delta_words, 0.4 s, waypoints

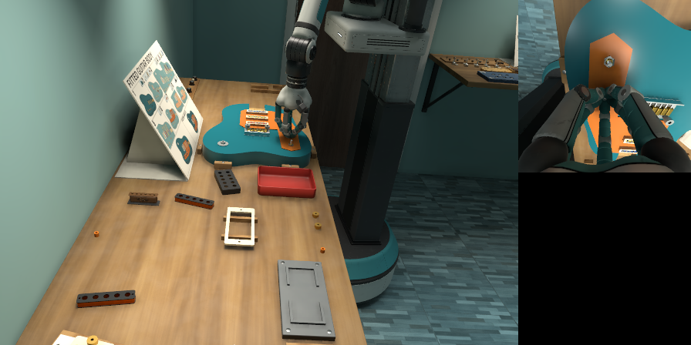R 135 539 1224, -1 100 0, -68 0 73, 3, tips 0 -9 145, 8 -3 145, 5 7 146, -6 8 145, -9 -3 146. Base. Camera 600, 4 49 87, 100 -7 0

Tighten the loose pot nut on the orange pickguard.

R down 3 away 1 cw 49 close 3t500507496i490503494m493490493r505492494l510503494 B500500500
